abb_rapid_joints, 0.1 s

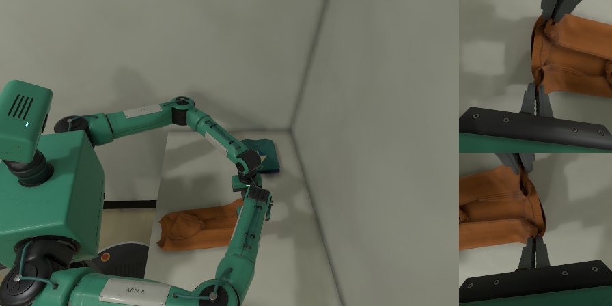R joints 98 24 -109 86 100 -70 -26, 643 -72 106, 1 9 -100, 100 -8 0, 4. L joints 84 21 -89 82 86 -84 -35, 655 46 107, 1 -8 -100, -100 9 -2, 4. Torso joints 608. Base. Camera 428 -515 1018, 18 66 -73, 97 -22 4
T_ROB_R: MoveAbsJ [97.6,23.6,-108.9,86.3,100.3,-69.7,-25.5], vmax, fine, tool0;
T_ROB_R: g_MoveTo 3.8;
T_ROB_L: MoveAbsJ [84.2,21.0,-88.7,81.6,86.3,-83.9,-34.5], vmax, fine, tool0;
T_ROB_L: g_MoveTo 4.4;
Set_torso [607.9];
Set_base [0.0,0.0,0.0];

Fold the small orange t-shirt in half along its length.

T_ROB_R: MoveAbsJ [99.9,25.3,-108.4,91.9,99.0,-69.9,-21.4], vmax, fine, tool0;
T_ROB_R: g_MoveTo 0.0;
T_ROB_L: MoveAbsJ [85.5,23.3,-88.0,87.8,85.6,-84.7,-30.7], vmax, fine, tool0;
T_ROB_L: g_MoveTo 0.2;
Set_base [0.1,0.2,0.0];
